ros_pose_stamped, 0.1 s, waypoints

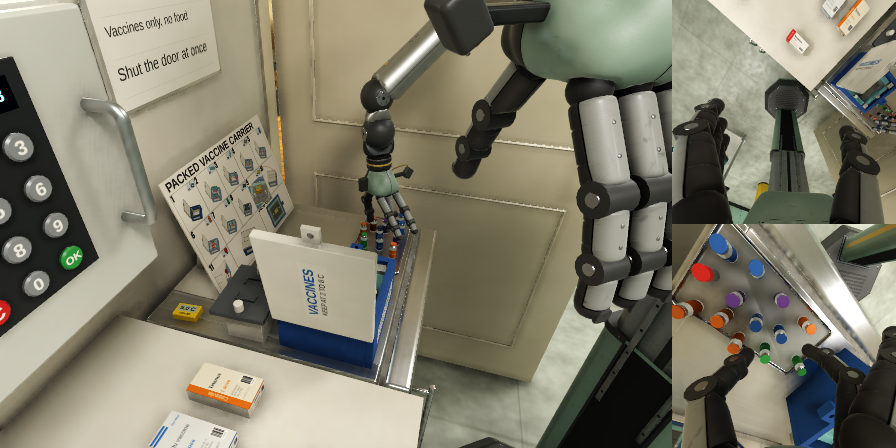R 223 -536 91, -3 15 -99, -23 96 16, 55, tips 0 -44 145, 23 103 129, 0 29 147, -23 103 129. L 404 60 527, 0 0 -100, 0 -100 0, 126, tips 0 76 145, 23 -74 147, 0 -74 147, -23 -74 147. Base. Camera 595 230 665, -26 -78 -57, -95 31 1
right_pose: {position: {x: 0.2227, y: -0.5357, z: 0.0905}, orientation: {x: 0.116, y: -0.990, z: -0.078, w: 0.008}}
right_gripper: {position: 0.0552}
right_thumb: {thumb_x: 0.0000, thumb_y: -0.0444, thumb_z: 0.1451}
right_index: {index_x: 0.0230, index_y: 0.1026, index_z: 0.1289}
right_middle: {middle_x: 0.0000, middle_y: 0.0285, middle_z: 0.1468}
right_ring: {ring_x: -0.0230, ring_y: 0.1025, ring_z: 0.1291}
left_pose: {position: {x: 0.4044, y: 0.0600, z: 0.5270}, orientation: {x: -1.000, y: 0.000, z: 0.000, w: 0.001}}
left_gripper: {position: 0.1261}
left_thumb: {thumb_x: 0.0000, thumb_y: 0.0757, thumb_z: 0.1449}
left_index: {index_x: 0.0230, index_y: -0.0741, index_z: 0.1465}
left_middle: {middle_x: 0.0000, middle_y: -0.0741, middle_z: 0.1465}
left_ring: {ring_x: -0.0230, ring_y: -0.0741, ring_z: 0.1465}
base: {forward: 0.0000, left: 0.0000, turn_left: 0.000}

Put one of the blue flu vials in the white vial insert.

right_pose: {position: {x: 0.2232, y: -0.5359, z: 0.0816}, orientation: {x: 0.114, y: -0.990, z: -0.078, w: 0.009}}
right_gripper: {position: 0.0363}
right_thumb: {thumb_x: 0.0000, thumb_y: -0.0314, thumb_z: 0.1451}
right_index: {index_x: 0.0230, index_y: 0.1023, index_z: 0.1294}
right_middle: {middle_x: 0.0000, middle_y: 0.0209, middle_z: 0.1468}
right_ring: {ring_x: -0.0230, ring_y: 0.1029, ring_z: 0.1288}
left_pose: {position: {x: 0.4071, y: 0.0608, z: 0.5261}, orientation: {x: -1.000, y: 0.000, z: 0.001, w: 0.000}}
base: {forward: 0.0002, left: -0.0003, turn_left: 0.000}
